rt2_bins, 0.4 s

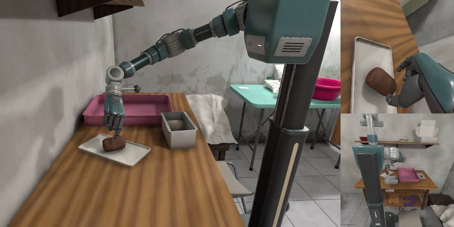R 603 -29 84, 27 11 -96, -36 93 1, 40, tips 15 9 124, 15 84 125, 6 44 74, -10 40 66, -21 39 59. Base. Camera 474 762 476, -11 -92 -37, -99 10 3

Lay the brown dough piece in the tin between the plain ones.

0 128 128 109 128 128 128 141 128 128 128 128 128 128 128 128 128 128 128 128 128 128 128 128 128 128
